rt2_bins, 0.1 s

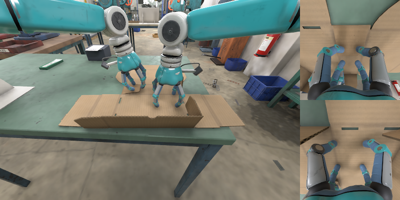R 476 -59 15, 0 1 -100, -71 71 1, 82, tips 0 -48 123, 48 0 123, 0 48 123, -48 0 123. L 547 50 29, 1 -26 -96, 71 68 -18, 42, tips 0 28 123, 27 0 123, 0 -27 123, -28 0 123. Base. Head 0 40. Camera 159 0 269, 77 0 -64, 0 -100 0

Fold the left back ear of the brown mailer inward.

0 128 128 128 128 128 128 92 128 128 128 128 128 128 128 128 128 128 128 128 128 130 132 126 128 128 169 128 128 128 128 128 128 128 128 128 128 128 128 128 128 128 128 128
